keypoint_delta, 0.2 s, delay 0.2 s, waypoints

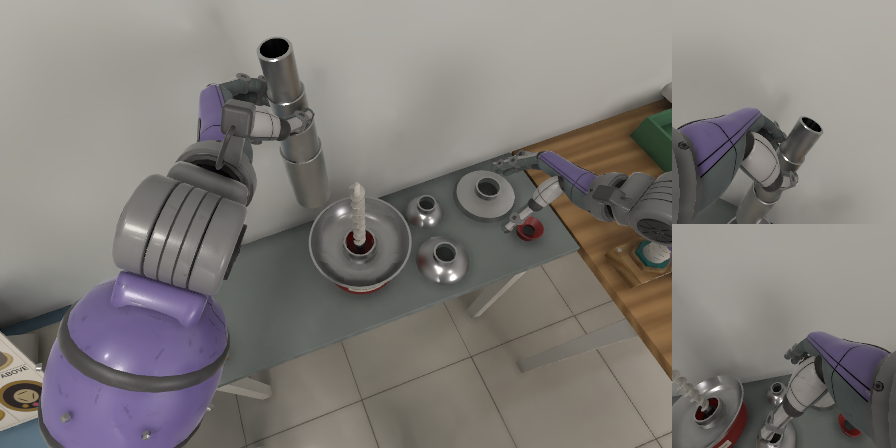R 237 556 334, -65 76 4, 6 0 100, 96, tips 15 -12 123, 21 106 124, 4 106 125, -13 107 122. L -79 309 313, 58 50 64, 74 0 -67, 36, tips 15 -22 124, 24 -72 125, 6 -73 125, -10 -43 56. Base. Camera 825, -7 88 46, 100 8 0

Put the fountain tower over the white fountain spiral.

R500500500501501500500501500 L538478518498501497523501481t502479495i499510498m500510497r500501500 B500500500
